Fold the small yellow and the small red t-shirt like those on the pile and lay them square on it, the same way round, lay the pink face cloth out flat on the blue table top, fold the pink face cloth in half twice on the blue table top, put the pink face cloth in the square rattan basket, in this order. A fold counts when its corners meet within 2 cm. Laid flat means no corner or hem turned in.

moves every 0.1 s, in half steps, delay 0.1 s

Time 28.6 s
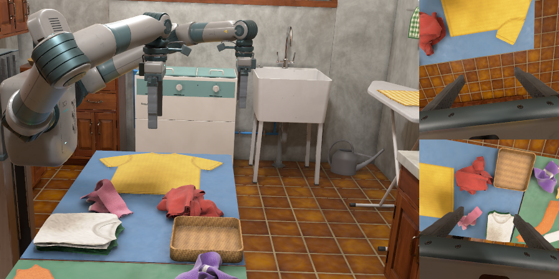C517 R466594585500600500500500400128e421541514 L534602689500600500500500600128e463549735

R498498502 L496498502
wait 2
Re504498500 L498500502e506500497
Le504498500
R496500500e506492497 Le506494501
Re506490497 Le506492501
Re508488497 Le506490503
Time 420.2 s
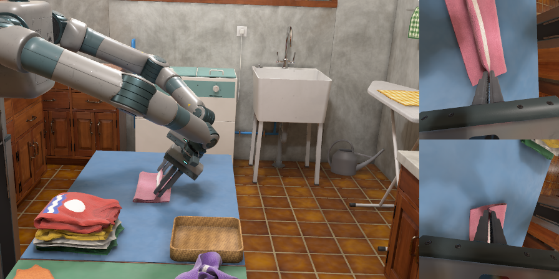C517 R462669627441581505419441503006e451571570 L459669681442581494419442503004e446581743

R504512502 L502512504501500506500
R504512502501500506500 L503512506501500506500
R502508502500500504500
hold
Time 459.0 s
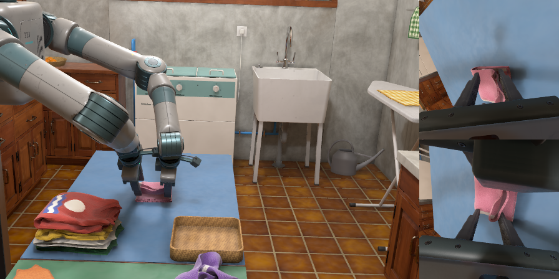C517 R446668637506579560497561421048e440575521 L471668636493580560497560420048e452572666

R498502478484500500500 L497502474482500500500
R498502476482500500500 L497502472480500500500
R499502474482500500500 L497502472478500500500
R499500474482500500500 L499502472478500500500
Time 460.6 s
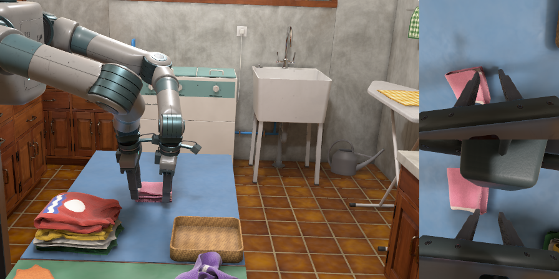C517 R446664619506596527497527404048e448557528 L471666618494597523497523403048e455570680

R498464496486500499500 L497454494492500501500
R498474498 L498466496
R498482498492500501500 L498476498496500500500
L498486498
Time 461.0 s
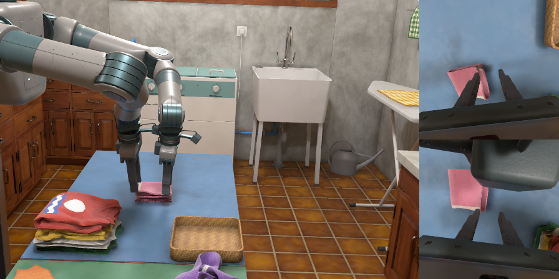C517 R446659618506598520497520402048e451552532 L471659617494598518497518402048e456566683

L498492500
hold
hold
hold
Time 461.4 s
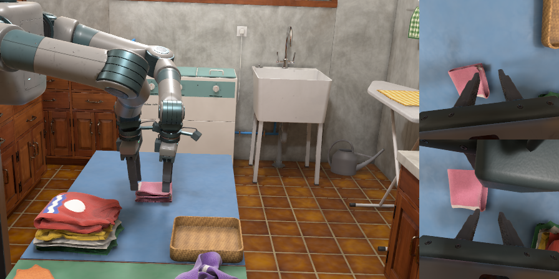C517 R446658618506598517497518402048e451550533 L471658617494598517497517401048e456565684

R497500506498500500497 L497500506498500500497
R497502514496500500489 L497502514496500500500
R497506526490500499500 L497506528490500499492
R496510541486500499489 L496510543486500499482
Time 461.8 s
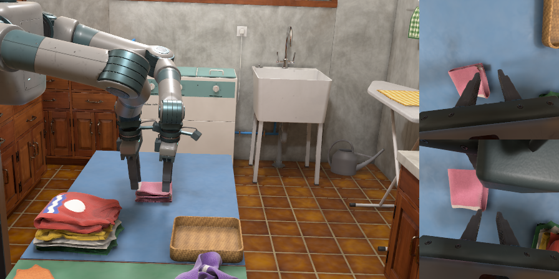C517 R446658619506598516497517401037e452550534 L471658618494599516497516401037e456565685

R495516553480500500500 L496514559482500500500
R496518563478500500489e527502624 L495516567478500500489
R494522563476500498500e521508633 L493518571476500500500
R496524559476500498500 L493522567476500500500
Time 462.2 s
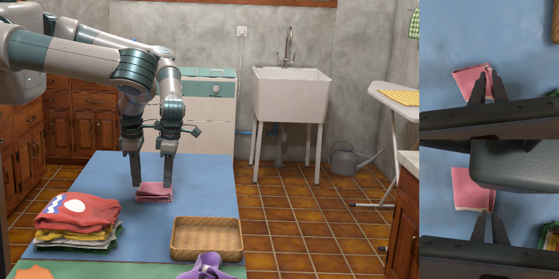C517 R446661627506600506497506400015e455551548 L471660626494600506497506400016e455567698

R495536547480500500500 L493534553482500500500
R495546533488500499500 L496548537488500499500
R496552517 L496552521
R497548506 L497552510498500500497
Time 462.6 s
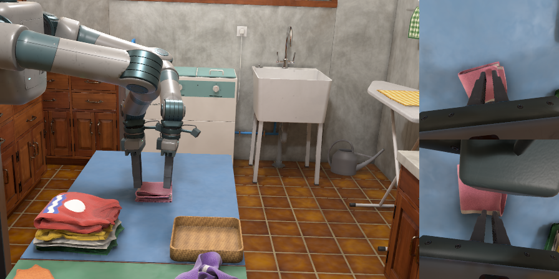C517 R445667634506600496497496400015e457554565 L470666635494600496497496400016e452570713

R498538502 L498540502498500500497
R498526500500500500497 L498528500
R498514500500500500509
R498508498500500500509 L498508498500500500508
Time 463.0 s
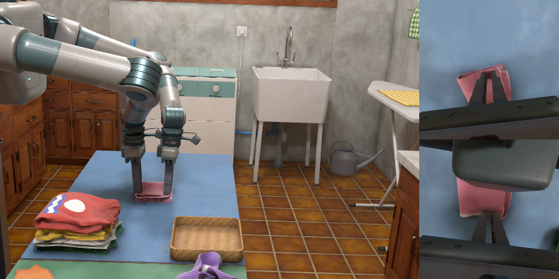C517 R445672635506600496497496400013e456559568 L470672635494600495497495400013e450575714

R498504496 L498506496
R499504492500498500508 L497506494500500500508
R499502488 L497504490
R499502488500500500508 L497504488500500500507
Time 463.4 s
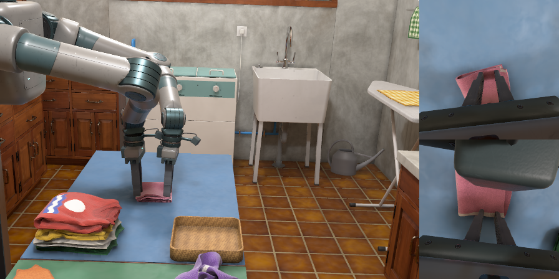C517 R445673634506600496497496400028e456560568 L470673635494600495497495400028e450575714

R498502484 L497504486
R499502486500500500506 L497504486500500500506
R498504484 L497504486
R499502486 L497504488
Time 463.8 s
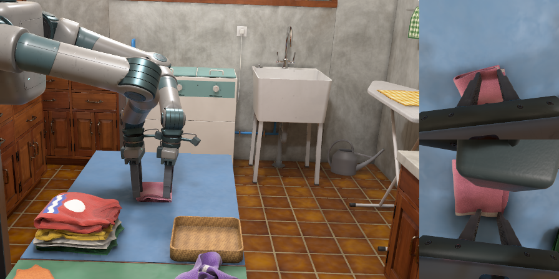C517 R445673633506600496497496400041e456560566 L470672633494600496497495400041e450575712

R497502488
hold
R497496492 L498496496e504494496
R497486494 L498486496
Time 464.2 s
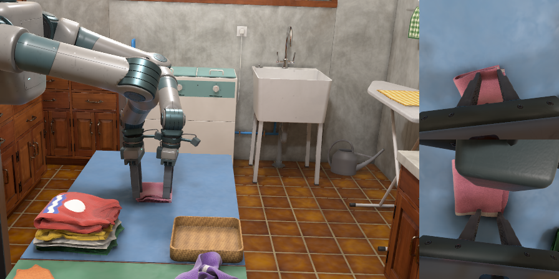C517 R445673632507600496497496400041e456559565 L470672633494600496497496400041e451575711

R498466496 L498468496
R500448496 L498450496
R498438498 L496438498
R496438498 L496438500
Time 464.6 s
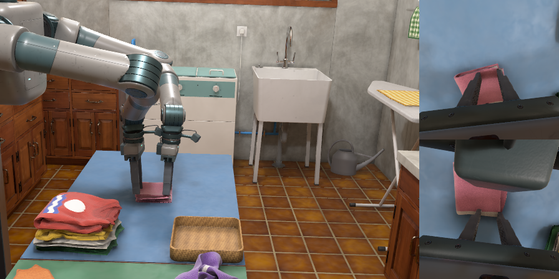C517 R445668631506600496497496400041e457557564 L470668632494600495497495400041e452572712

R498450500 L498448500
R498464498 L498464500
L498478500
R498488500
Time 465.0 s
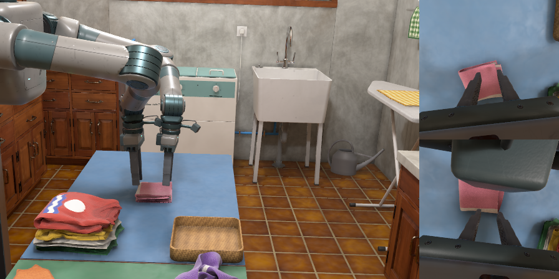C517 R445660631507600496497496400041e457551563 L470660632494600495497495400041e453568713

hold
hold
hold
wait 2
R498500498 L498498498
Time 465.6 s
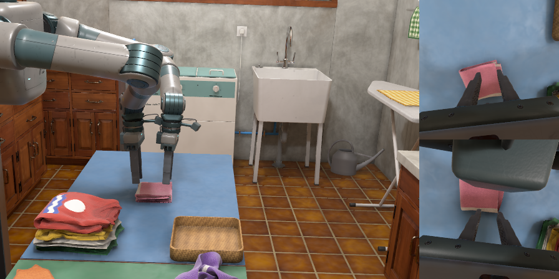C517 R445659631506600496497496400041e458550563 L470659632494600495497495400041e453567714

R500500496 L498498496
hold
L498500496
hold
hold
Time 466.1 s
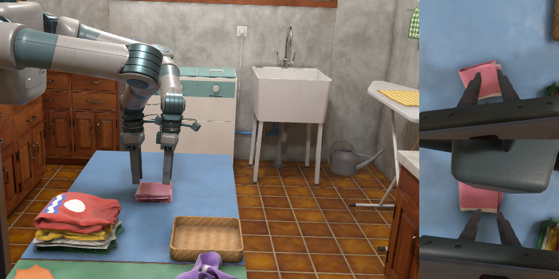C517 R445659631506600496497496400041e457550562 L470659632494600495497495400041e453567713

hold
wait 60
L498504502502500500504
L497514506504500498513
L495534511506500495500
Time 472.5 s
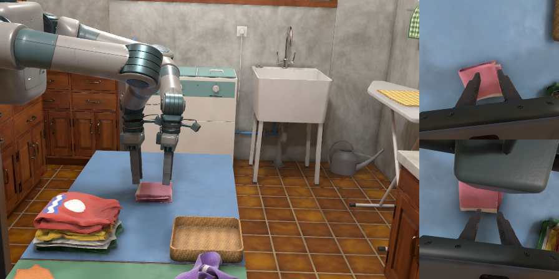C517 R445659631506600496497496400041e457550562 L470660632494600496497495400054e453567713

L495552515508498495500
L495560513508498495500
L497560508
L496548504
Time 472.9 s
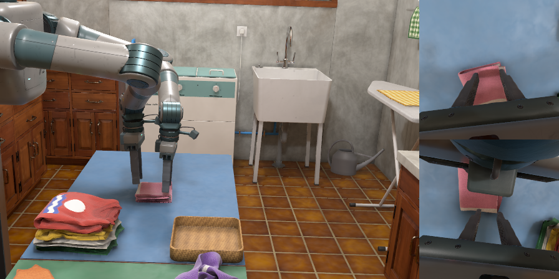C517 R445659631506600496497496400041e457550562 L470668634496600499497499400054e452571712

L498534502
hold
L496510500500500500497
L498508498
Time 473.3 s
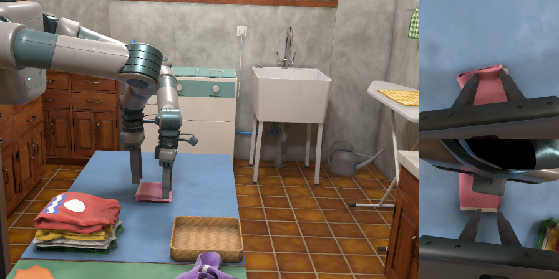C517 R445659631506600496497496400041e457550562 L470673634497600500497500400054e451574710

L498508496500500500495
L497506494
L497506494
L497506494
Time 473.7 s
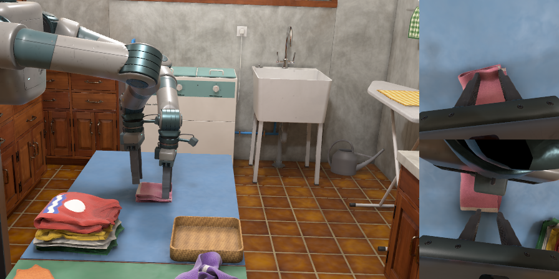C517 R445660631506600496497496400041e457550562 L470673634496600501497500400046e451574710

hold
hold
L496498496
L496488496
L496470496
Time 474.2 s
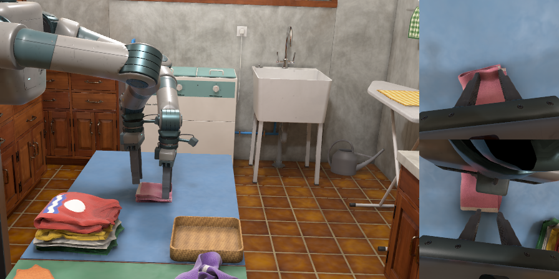C517 R445660631506600496497496400041e457550562 L470673634496600501497501400046e451574709

L498450496e509468507
L498438498
L498436500
L498448500
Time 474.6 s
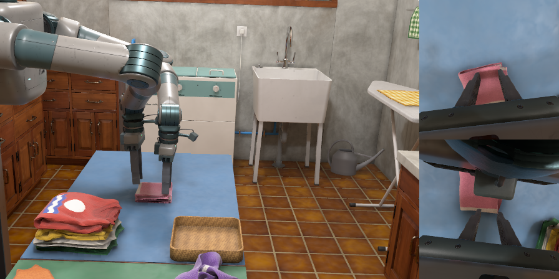C517 R445660631506600496497496400041e457550562 L470667633497600500497500400046e452570711

L498462500
L498478500
hold
hold
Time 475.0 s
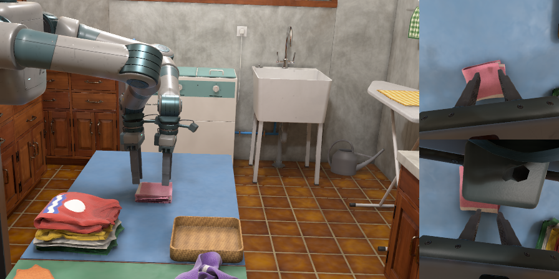C517 R445659631506600496497496400041e457550562 L470660633497600500497500400046e453566712

hold
hold
R496496502500500502500 L499492508500500500503
R496494504498500502503 L502486520500500498510
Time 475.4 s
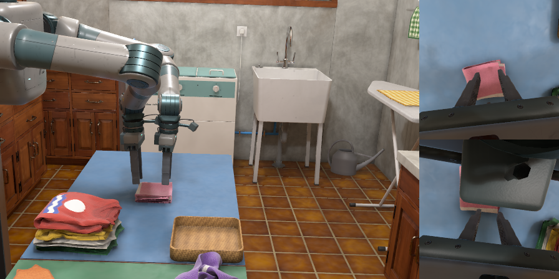C517 R445659631506600496497496400041e457550562 L469660633496600500497500400047e453566712

R497488508498498504500 L504472544
R495482515497496506500 L509460565500500496509
R496478521495494509500 L511446589
R496478524495494509504e502482536 L511438605500500496509
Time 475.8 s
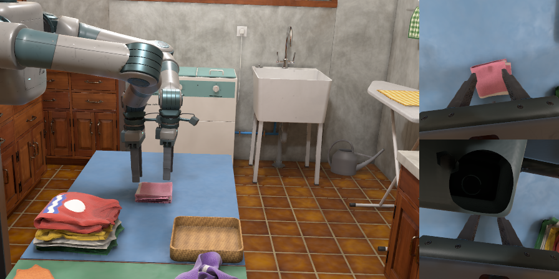C517 R445658632504600495499495400044e458549564 L471656640498600500497500400065e453564718

R499482530493494507500e502486540 L504436616
R501486534492492505500e501488550 L496438621500500498508
R504492536492492503500e499496554 L484448624
R508492537492492501500e498498559 L474452625502500500509
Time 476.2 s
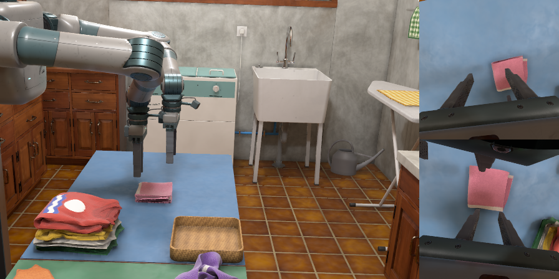C517 R445655637500600491503491400048e458546570 L472646658500600499497499400082e448556734

R510496535492492501500e497504551 L466456626502500500500
R515498533492494501503 L462458626502500500508
R517502530494496501500 L458460625e422466604
R523506528 L454462621500500500510e414466603
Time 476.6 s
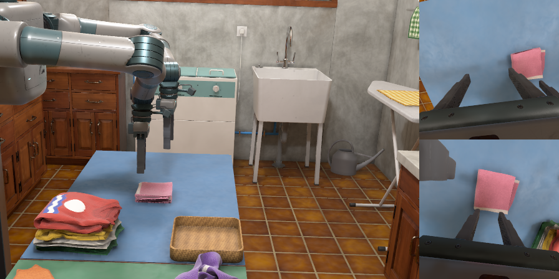C517 R447655643500599486507486401051e458546578 L467639679500600500497500400099e438550753

R526510523 L441466614
R530512521 L426470606500500502511
R532512519 L411474595
R534512519 L402476586502500502506
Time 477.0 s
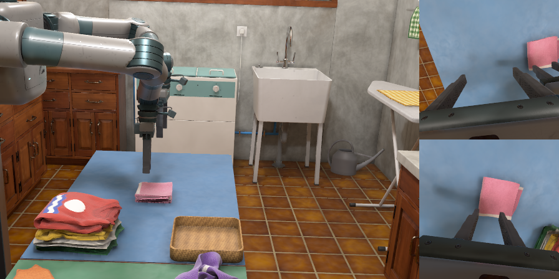C517 R452657647499599485507485401051e457548583 L458634697500600499497499400120e423546769

R530512515 L405482574
R525510514 L418484561
R517506508 L438488544
R513504505 L457492528
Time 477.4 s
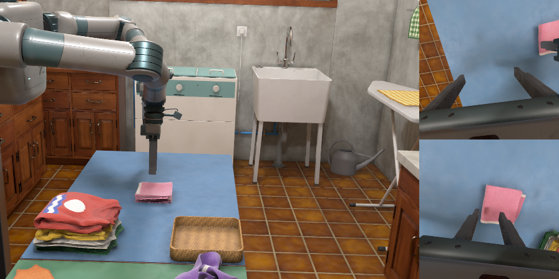C517 R457659650500599485507485401051e456550585 L444632709500600500497500400126e407544781

L475494515
hold
hold
L496498498500500500500
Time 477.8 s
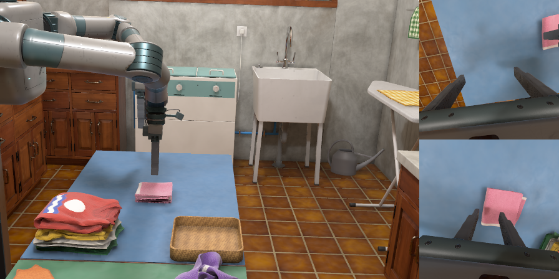C517 R458659651500599485507485401051e456551586 L440631712500600500497500400126e401544784

hold
hold
L498498498
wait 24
R498506498
R500516498
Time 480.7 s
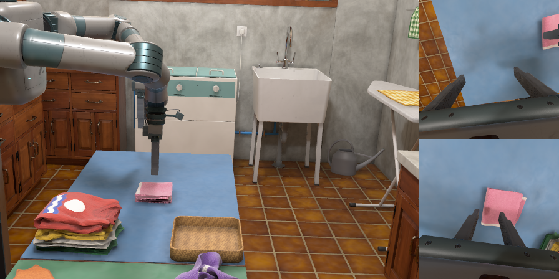C517 R458659651500599485507485401051e456551586 L440631712500600500497500400126e401544784

R500538496500502500500
R500556496
R500566496500504498500
R500564498500504498500
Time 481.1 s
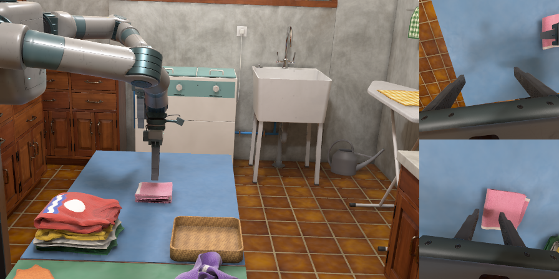C517 R458666650499599485506485401051e456555587 L440631712500600500497500400126e401544784

R500552498
R500538498
hold
R498510498502502500492
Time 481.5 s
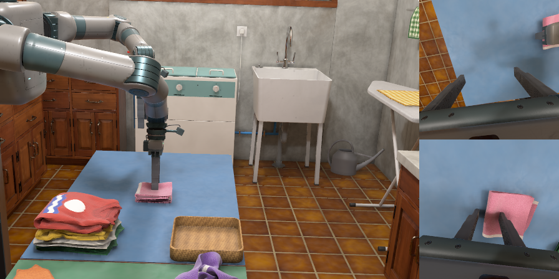C517 R458674650500599485505485401051e454561588 L440631712500600500497500400126e401544784

R497504494500502500500
R499504492498500500493
R499504488494500499500
R499504488494500499494
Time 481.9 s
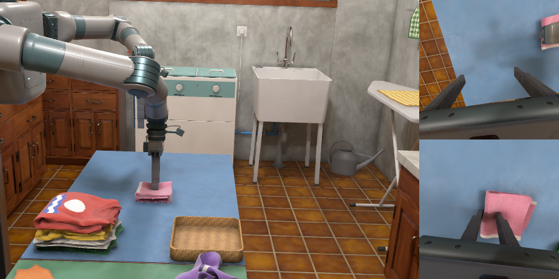C517 R458674650500599484504484401036e454562589 L440631712500600500497500400126e401544784

R499504486492500499500
R499504486492500501494
R499504486490500501500
R499504486488500501495
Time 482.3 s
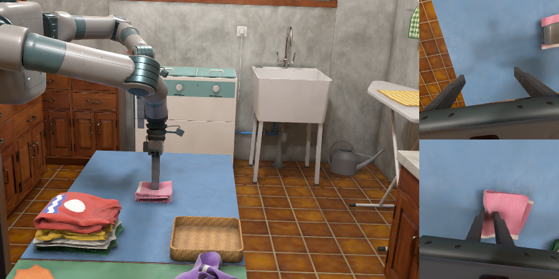C517 R459674649500598479504479402025e454562591 L440631712500600500497500400126e401544784

R499504486486500499500
R499504486484500500490e489518527
R498502484484500500490e488526523
R498504484484500500493e488530521
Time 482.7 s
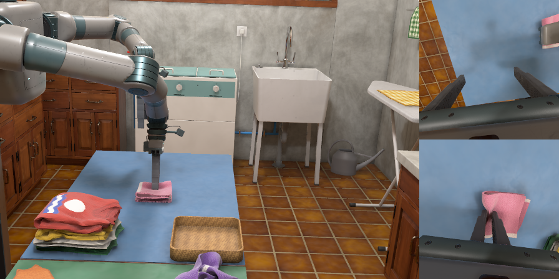C517 R459674647500596472504472404014e453562594 L440631712500600500497500400126e401544784

R497504486488500499493e490524517 Le502494500
R497504490492500499494
R499504492496500500495
R499506492498500500495
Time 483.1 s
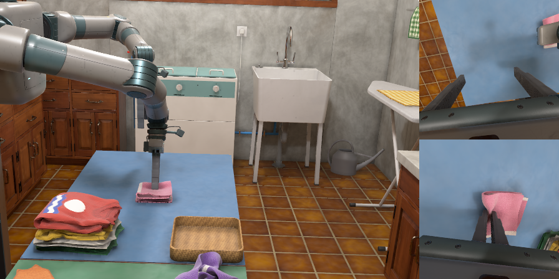C517 R459673646500594466504466406010e451565597 L440631712500600500497500400126e401544784

R499506492500500500495
R497506494500500500495
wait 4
R499496492
R499486490502500500500
R501462488
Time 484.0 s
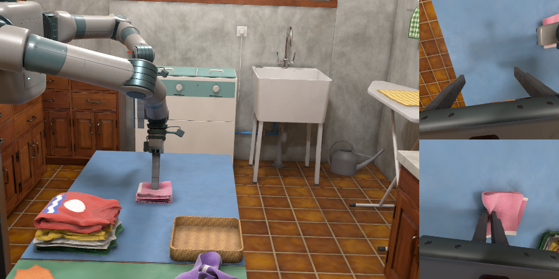C517 R459673646500594465504465406010e451565597 L440631712500600500497500400126e401543784

R502440484504500500500
R506418479506500501500
R509404471506500501500
R518400458508500501500
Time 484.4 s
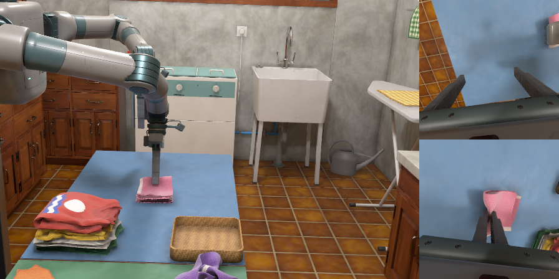C517 R459666644501595468504468406009e454559592 L440631712500600500497500400126e401543784

R523402447508500501500
R528406439508500501500
R532410435508502501500
R533418428
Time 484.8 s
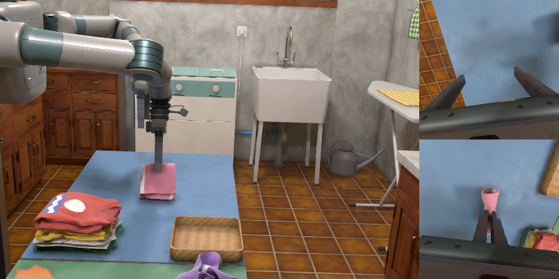C517 R463651637500596472504472404009e457548580 L440631712500600500497500400126e401543784

R537428424506502499500
R540444416506500499500
R543458409506500499500
R545472403506502499500
